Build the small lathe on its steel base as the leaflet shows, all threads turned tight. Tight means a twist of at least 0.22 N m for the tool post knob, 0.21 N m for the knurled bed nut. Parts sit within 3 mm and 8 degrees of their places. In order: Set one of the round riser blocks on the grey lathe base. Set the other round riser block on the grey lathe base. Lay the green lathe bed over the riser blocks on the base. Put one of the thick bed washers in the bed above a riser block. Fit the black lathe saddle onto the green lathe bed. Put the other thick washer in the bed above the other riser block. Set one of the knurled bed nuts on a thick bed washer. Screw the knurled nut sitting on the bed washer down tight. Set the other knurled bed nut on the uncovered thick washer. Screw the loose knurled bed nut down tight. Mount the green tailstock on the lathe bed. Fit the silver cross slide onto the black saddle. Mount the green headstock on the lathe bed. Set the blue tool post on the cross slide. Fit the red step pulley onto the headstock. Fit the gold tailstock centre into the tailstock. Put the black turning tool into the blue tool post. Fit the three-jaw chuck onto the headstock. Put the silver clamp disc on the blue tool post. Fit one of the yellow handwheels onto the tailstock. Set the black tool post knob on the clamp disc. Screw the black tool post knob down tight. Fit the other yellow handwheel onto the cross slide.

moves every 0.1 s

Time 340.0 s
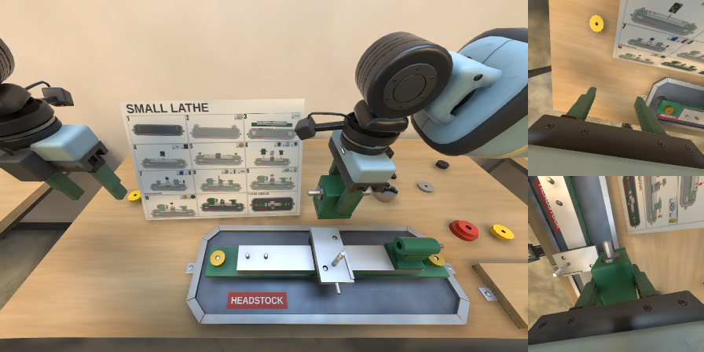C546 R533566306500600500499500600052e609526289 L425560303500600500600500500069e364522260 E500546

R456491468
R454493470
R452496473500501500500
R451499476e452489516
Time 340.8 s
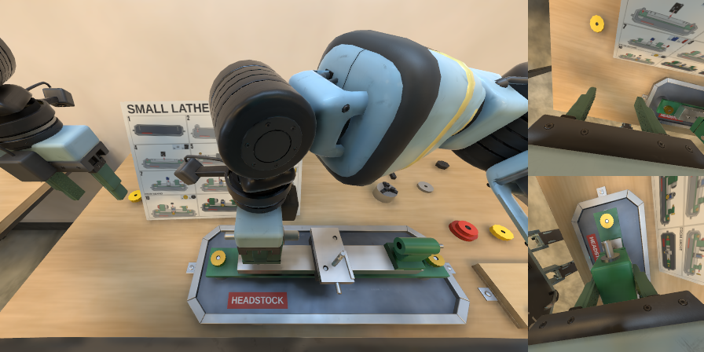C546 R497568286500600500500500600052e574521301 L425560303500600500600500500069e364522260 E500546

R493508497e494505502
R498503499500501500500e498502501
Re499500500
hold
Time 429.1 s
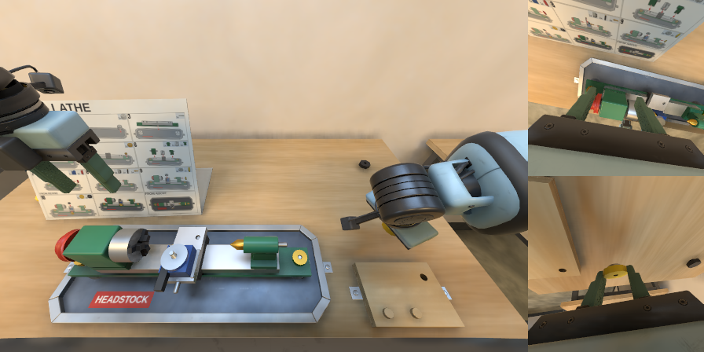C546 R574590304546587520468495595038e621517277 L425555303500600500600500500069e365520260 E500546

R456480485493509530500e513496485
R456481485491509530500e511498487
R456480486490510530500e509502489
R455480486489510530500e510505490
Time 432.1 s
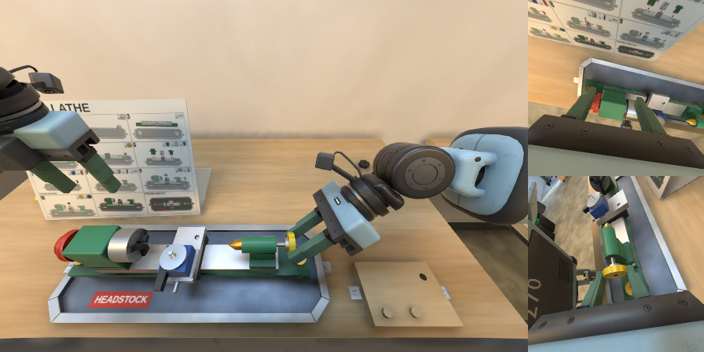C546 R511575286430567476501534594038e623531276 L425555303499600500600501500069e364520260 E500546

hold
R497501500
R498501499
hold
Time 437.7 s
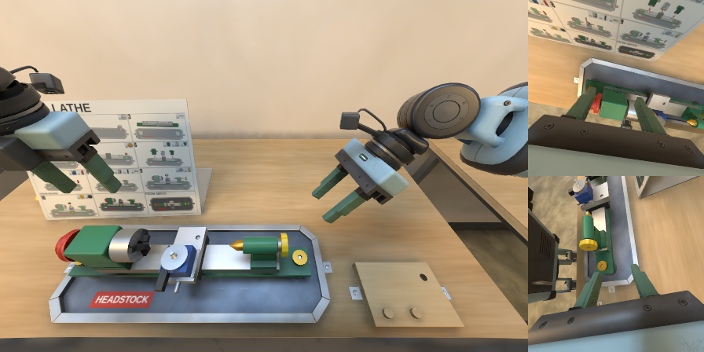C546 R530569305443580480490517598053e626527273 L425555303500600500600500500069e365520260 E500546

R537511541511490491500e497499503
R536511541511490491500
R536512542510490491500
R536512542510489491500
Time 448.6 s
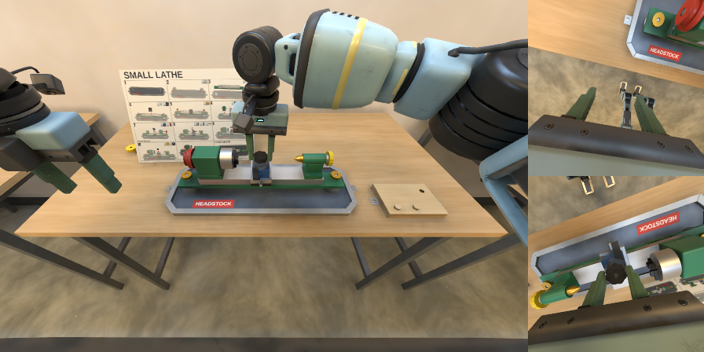C546 R498568340500600500402500520035e565515301 L425555303500600500600500500069e365520260 E500546

R500503500499561499500e498494498
R500504500499561500500
R500504500499561499500e498492497
R500504500499560499500e497491497
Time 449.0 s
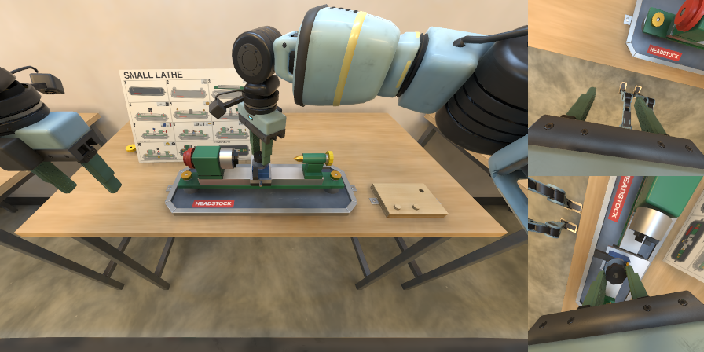C546 R498568340500600500453500588035e565513300 L425555303500600500600500500069e365520261 E500546

R500504500499560500500e497492498
R500504500499560500500e497493498
R500504500499561500500e496493498
R500504500499561500500e496493498
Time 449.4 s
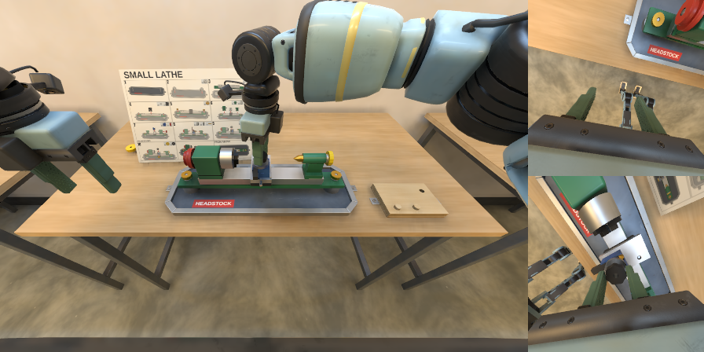C546 R499568340501600501538499592035e564508299 L425555303500600500600500500069e365520261 E500546

R500504500499560500500e497492497
R500504500499561500500e496492497
R500504500499561500500e496492497
R500504500499561500500e496493497
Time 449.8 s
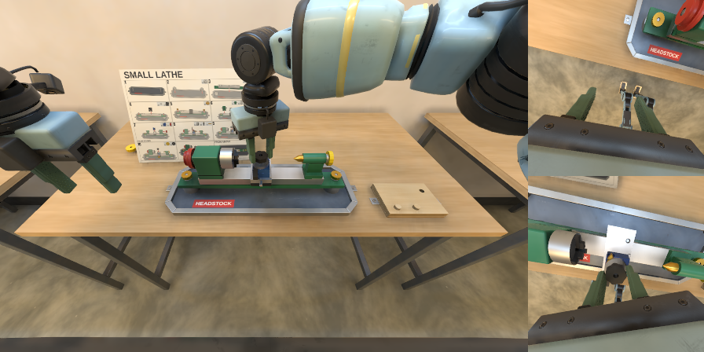C546 R499569340501600500596499529035e563505297 L425555303500600500600500500069e365520261 E500546

R500504500499561500500e495491496
R500504500499560500500e495492496
R500504500499560500500e495491495
R500504500499561500500e494491495
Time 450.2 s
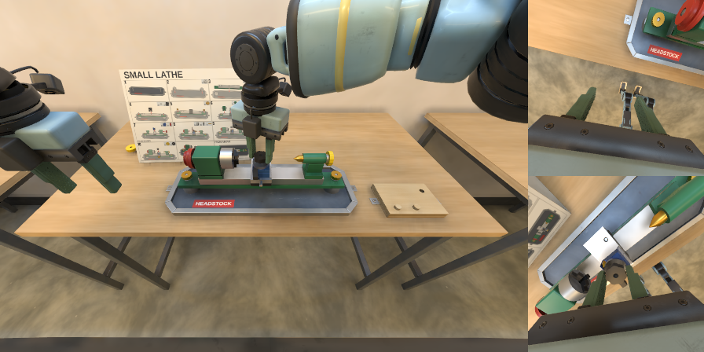C546 R498568339501600500584499445035e560500295 L425555303500600500600500500069e365520261 E500546

R500504500500561500500e493489494
R500504500500560500500e493488493
R500504500500556500500e492489493
R501504500500536500500
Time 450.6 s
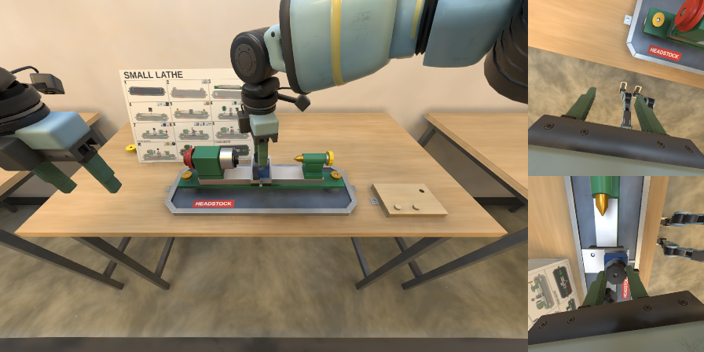C546 R498568340501600500517500402035e557495293 L425555303500600500600500500069e365520261 E500546

R501504500499514500500
hold
hold
R500504499500500500500
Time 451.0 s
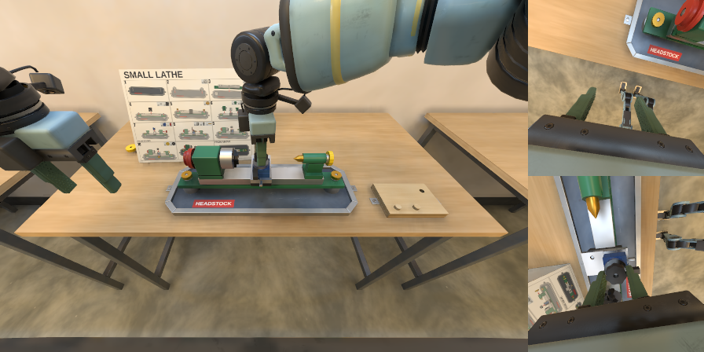C546 R498568340500600500512500401035e557495292 L425555303500600500600500500069e365520260 E500546

R500504499500496500511
R501504499500476500500e508512508
R501503500500454500500e512517510
R501500501500444500500
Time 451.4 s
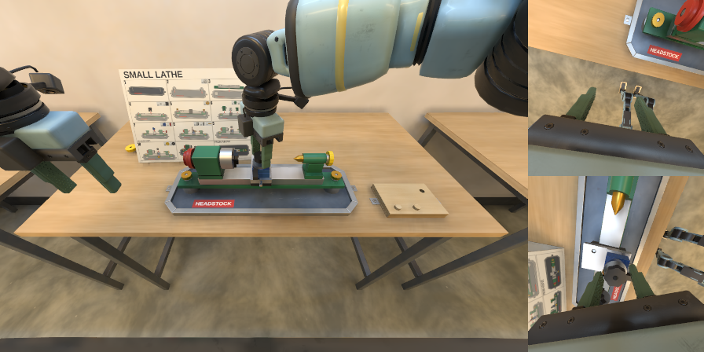C546 R499569339501600500554500416046e560499294 L425555303500600500600500500069e365520260 E500546

R500499500500442500500e506512506
R500499500500441500500
R499499500500441500500e504511505
R500500500500441500500
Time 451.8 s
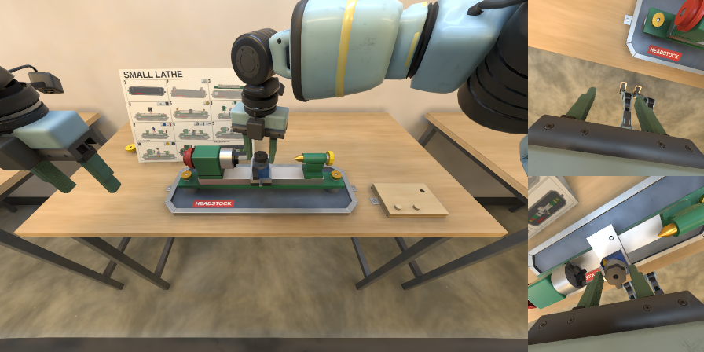C546 R498569339501600500599499486046e562504297 L425555303500600500600500500069e365520260 E500546

R500500501500441500500e504509503
R500501500500441500500
R500499500501442500500e504508503
R500500500500441500500
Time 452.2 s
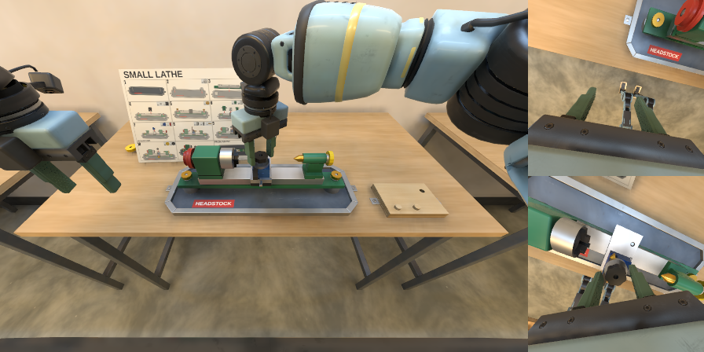C546 R499569339501600500575499567046e564508298 L425555303500600500600500500069e365520260 E500546

R500500500500441500500e500507503
R500501500500442500500
R500499500501441500500e502506502
R500500500500441500500
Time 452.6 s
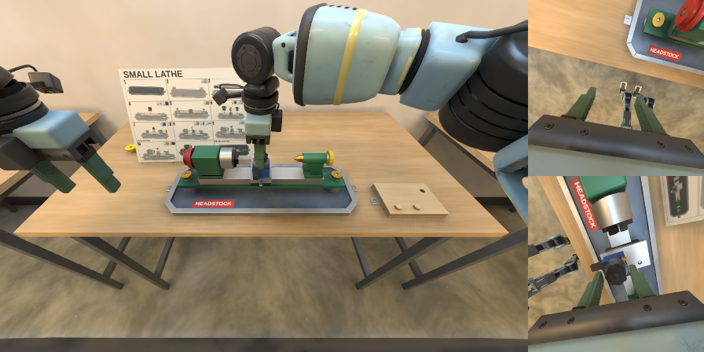C546 R498569339501600500497500600046e565511299 L425555303500600500600500500069e365520260 E500546

R500500500500441500500e501506502
R500500501500441500500
R500500501501441500500
R500501500500441500500e501508502
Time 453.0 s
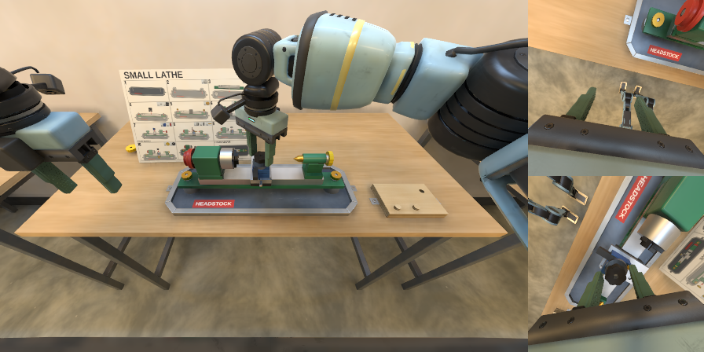C546 R498569340501600500422501562046e565516301 L425555303500600500600500500069e365520260 E500546

R500499499500442500500
R500499500500442500500e500504501
R500500500501441500500
R499500500501441500500e500504501
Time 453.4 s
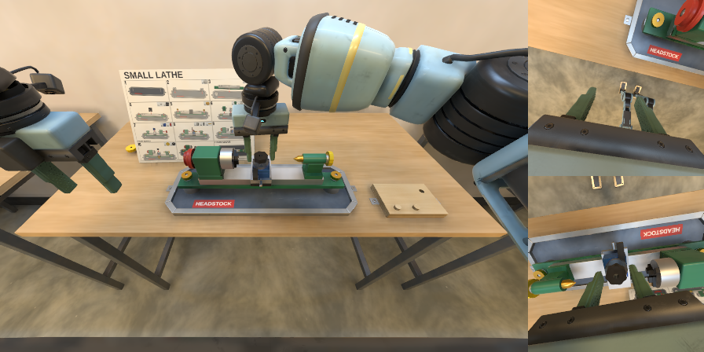C546 R498569339501600500402501481046e565518301 L425555303500600500600500500069e365520260 E500546

R500501500500450500481
R500499500500491500500
R500500500500534500500e500496499
R500500500500556500500
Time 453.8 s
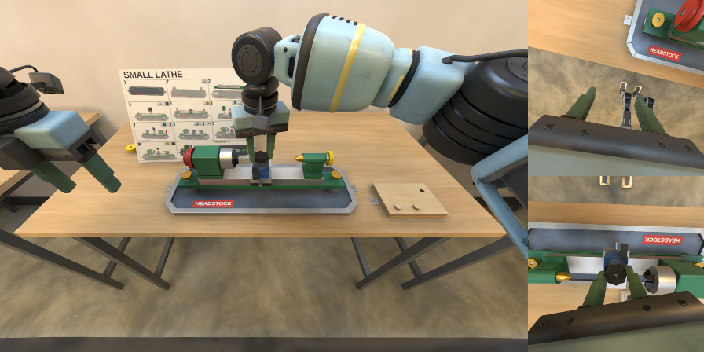C546 R498569340501600500401501485034e565518301 L425555303500600500600500500069e365520260 E500546

R500500500500561500500e499492498
R500500500500561500500
R500500500500561500490e499493498
R500500500499561500500
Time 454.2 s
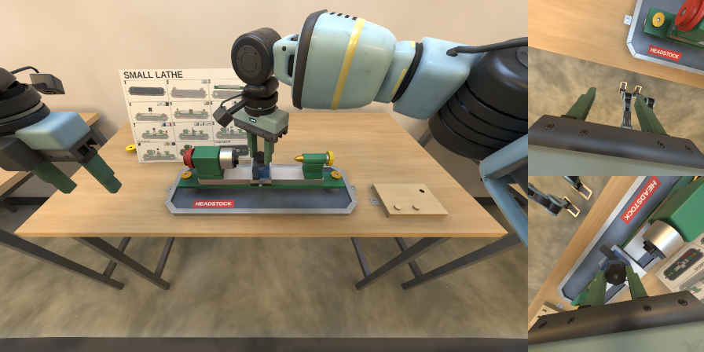C546 R498569339501600500427501568034e565515301 L425555303500600500600500500069e365520260 E500546

R500500500499561500500e498493498
R500500500500561500500
R501500500500561500500e500491497
R501500500500561501500
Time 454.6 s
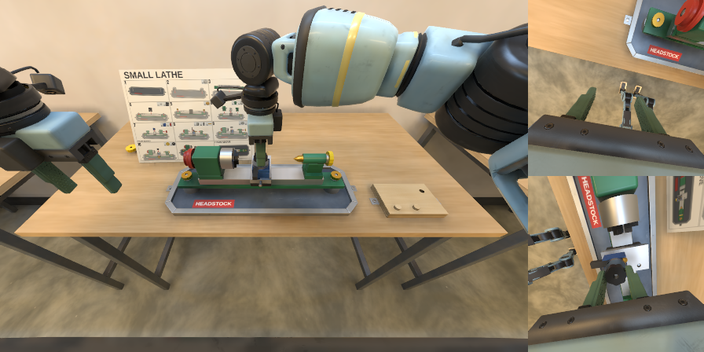C546 R498569340501600500508500600034e564512300 L425555303500600500600500500069e365520260 E500546

R500500500500561500500e500491496
R500500500499561500500
R500500500499561500500e497490496
R500500499500561500500
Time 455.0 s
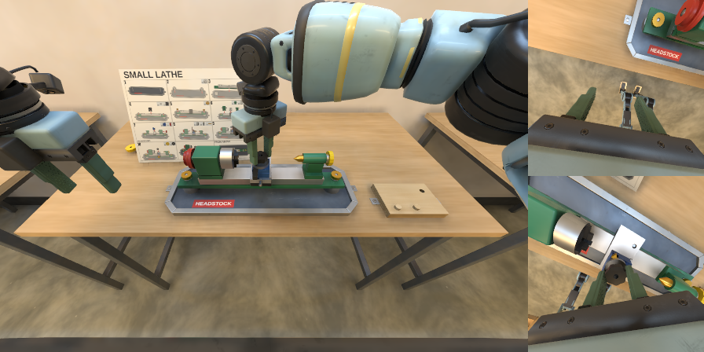C546 R498569339501600500583499556034e564508299 L425555303500600500600500500069e365520260 E500546

R500501499500561500500
R500501500500561500500e497490496
R500501500500561500500
R500501500500561500500e496489495
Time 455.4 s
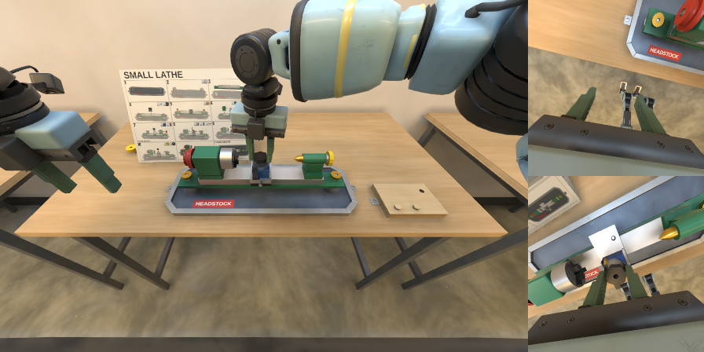C546 R498569339501600500595499470034e562504297 L425555303500600500600500500069e365520260 E500546

R500501500500560501500
R500501500500561500500e495487493
R500501499500562500500
R500501499500561500500e493487493
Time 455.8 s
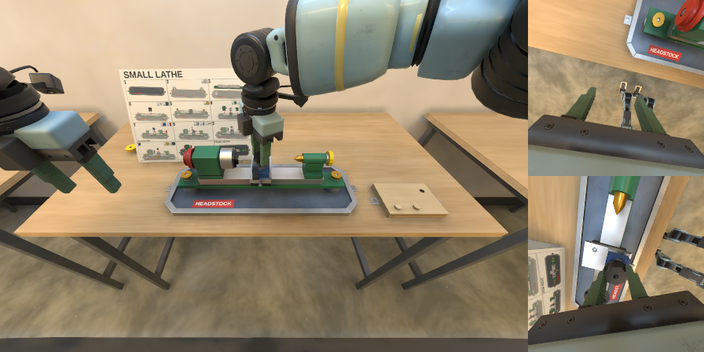C546 R498569339501600500536500407034e560499295 L425555303500600500600500500069e365520260 E500546

R500501500500557500500
R500501500499536500500
R500501500500514500500
hold
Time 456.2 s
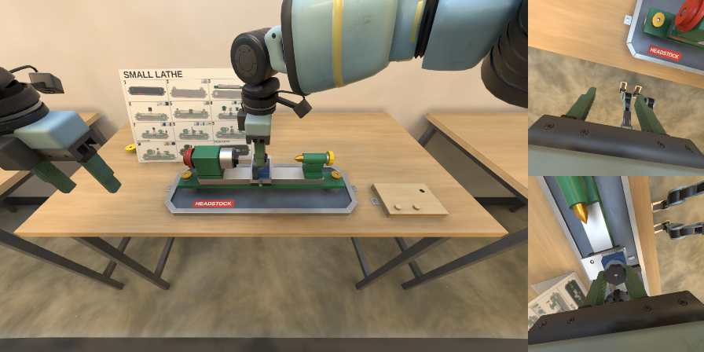C546 R498569339501600500493500400034e558496293 L425555303500600500600500500069e365520260 E500546

hold
R500501500500474500512e504504502
R500501500500449500500
R500500500500439500500e507512507
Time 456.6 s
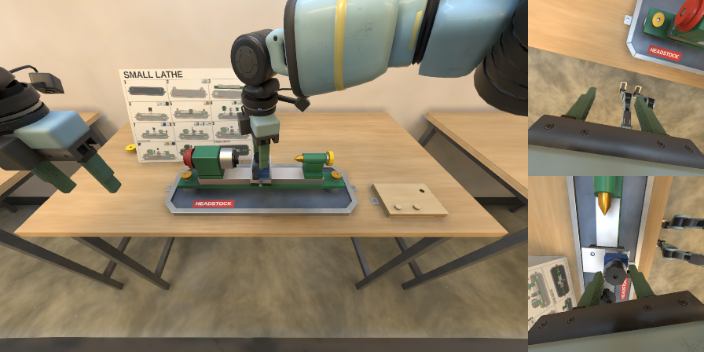C546 R498569339501600500539500408046e559498294 L425555303500600500600500500069e365520260 E500546

R501499500500439500500
R500499500500439500500e506511505
R500501500500439500500
R500500500500439500500e503510505
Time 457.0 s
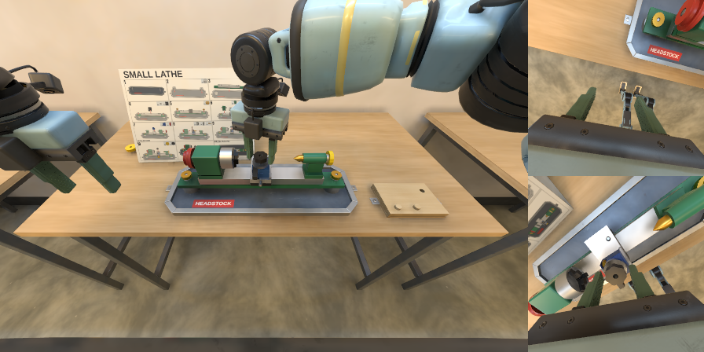C546 R498569339501600500596499473046e562503297 L425555303500600500600500500069e365520260 E500546

R500500501500439500500
R500500501500439500500e504509503
R500501500500439500500
R500499500500439500500e502508503
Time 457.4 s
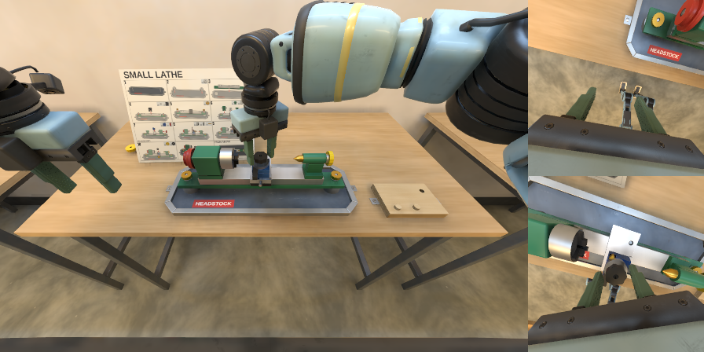C546 R498569339501600500581499559046e563508298 L425555303500600500600500500069e365520260 E500546

R500500500500439500500
R500500500501439500500e503508503
R500500500500439500500
R500500500500439500500e502507502
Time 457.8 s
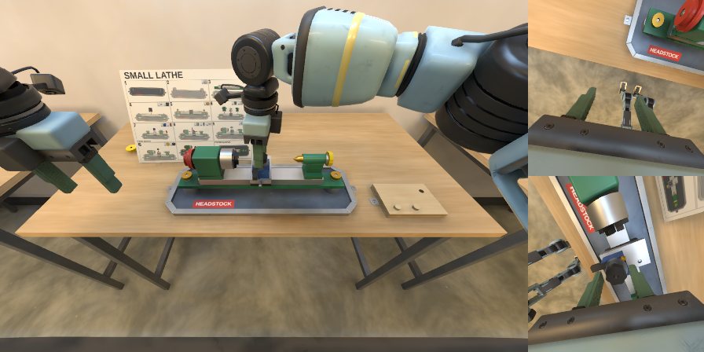C546 R498569340501600500505500600046e564512300 L425555304500600500600500500069e365520260 E500546

R500501500500439500500
R500500500500439500500e502506501
R500500500500439500500
R500499500501439500500e500505502
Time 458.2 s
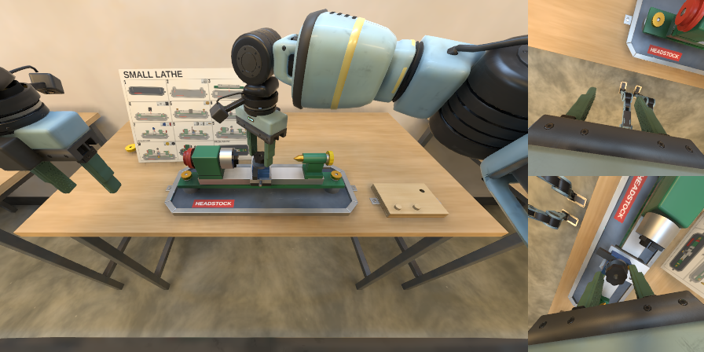C546 R498569339501600500425501566046e565515301 L425555303500600500600500500069e365520260 E500546

R500500500501439500500
R500500500500439500500e501505501
R500501500500438500500
R500500500500439500500e501505501
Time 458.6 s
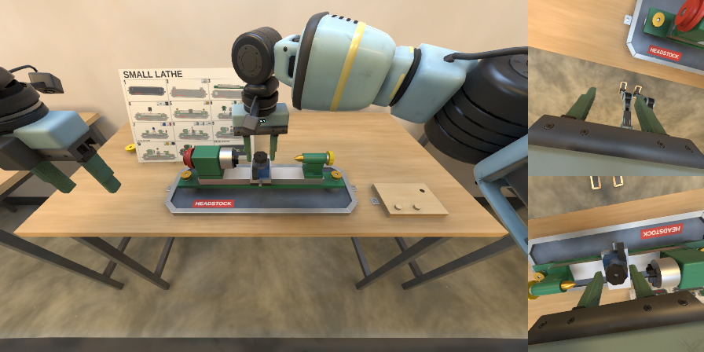C546 R498569339501600500402501482046e565517301 L425555303500600500600500500069e365520260 E500546

R500500500500447500481
R500499500500489500500
R500501500500534500500e501498499
R500501500500557500500
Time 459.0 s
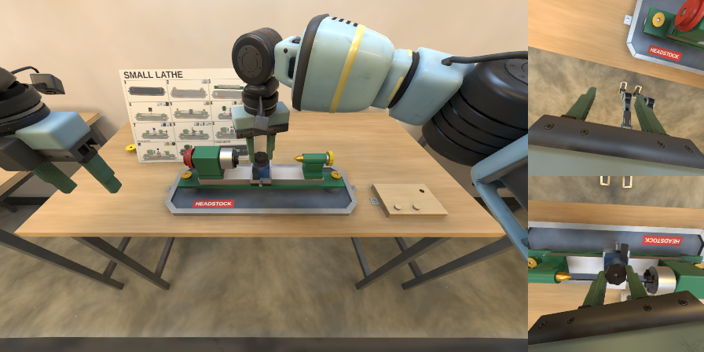C546 R498569339501600500401501485034e565518302 L425555303500600500600500500069e365520260 E500546

R500501500500561500500e500493498
R500501500500561500500
R500501500499561500490e499493498
R500501500499561500500
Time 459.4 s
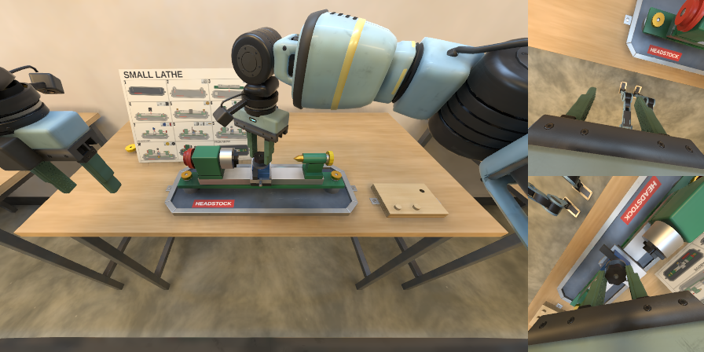C546 R498569339501600500427501568034e565515301 L425555303500600500600500500069e365520260 E500546

R500501500500561500500e499493498
R500501500500561500500
R500501500499561500500e499492497
R501501500499561500500
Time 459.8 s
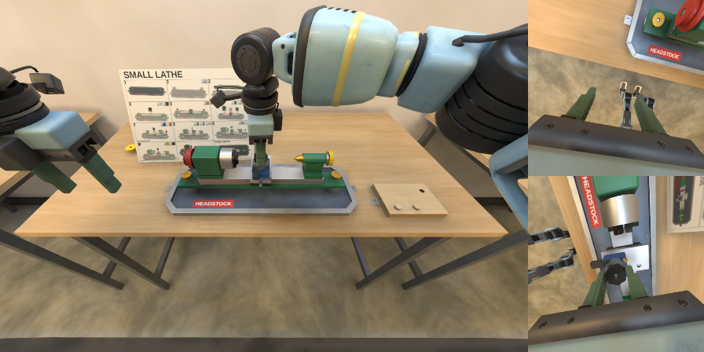C546 R498569339501600500508500600034e564512300 L425555303500600500600500500069e365520260 E500546

R501501500500561500500e499491497
R500501500500561500500
R500501500499561500500e497492497
R500501500499560501500
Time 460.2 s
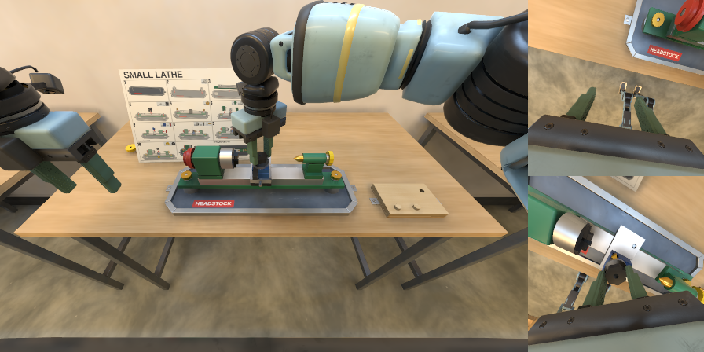C546 R498569339501600500583499556034e563509299 L425555303500600500600500500069e365520260 E500546

R500502499500561501500e499489496
R500502499500561500500
R500502499499561500500
R500502500499561501500e496492497
